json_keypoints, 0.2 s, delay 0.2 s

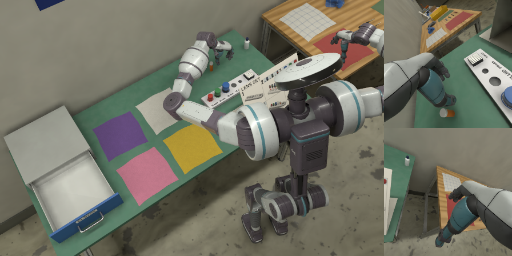R 518 -502 282, 0 0 -100, 99 -15 0, 119, tips 21 -14 152, 30 130 154, 6 130 155. L 799 66 121, 0 0 -100, -31 95 0, 59, tips 21 -18 153, 30 -98 155, 6 -97 154. Base. Camera -620 606 1742, 52 -11 -85, -28 -96 -5
{"right": {"points": [517.9, -502.0, 401.7, 448.8, -492.2, 281.8, 586.4, -512.4, 281.5], "thumb": [21.3, -13.6, 151.9], "index": [29.9, 129.6, 153.6], "middle": [5.8, 130.3, 154.5]}, "left": {"points": [798.3, 65.8, 241.4, 786.3, 103.3, 121.4, 810.7, 28.5, 121.4], "thumb": [21.2, -18.3, 153.3], "index": [30.0, -97.6, 154.6], "middle": [6.1, -97.1, 154.3]}, "base": [0.0, 0.0, 0.000]}

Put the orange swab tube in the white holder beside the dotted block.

{"right": {"points": [517.9, -502.2, 400.9, 448.7, -492.4, 281.1, 586.2, -512.6, 280.7], "thumb": [21.2, -13.5, 151.9], "index": [30.0, 129.5, 153.6]}, "left": {"points": [837.3, 119.4, 232.6, 825.3, 157.3, 112.8, 849.9, 82.4, 112.5], "thumb": [21.2, -18.2, 153.3], "index": [30.2, -97.5, 154.5], "middle": [6.1, -97.2, 154.3]}, "base": [0.1, 0.0, 0.000]}
